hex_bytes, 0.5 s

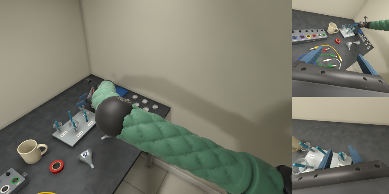R -343 717 776, -82 57 1, 1 0 100, 51. L -329 548 99, -14 52 84, 90 -29 33, 110. Camera 837, 5 64 76, 100 -8 0

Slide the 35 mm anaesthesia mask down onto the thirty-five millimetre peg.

7E27FA8188008008008867FE7FF7FA800800800000
